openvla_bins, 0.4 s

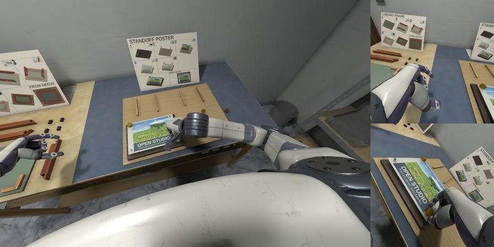R -45 61 580, 1 56 83, -68 -61 41, 9, tips 8 29 124, 21 62 126, 7 45 69, -10 42 62, -21 41 56. L -485 85 467, 48 8 87, 66 63 -42, 38, tips 11 -9 124, 21 -88 125, 5 -36 72, -9 -34 63, -20 -35 59. Base. Head -15 56. Camera 584, 0 -56 -83

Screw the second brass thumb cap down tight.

128 128 128 128 128 128 32 127 118 130 125 138 130 128 128 128 128 128 128 128 128 128 128 128 128 128 128 128 99 128 128 128 128 128 128 128 128 128 128 128 128 128 128 128 128 128 128 128 128
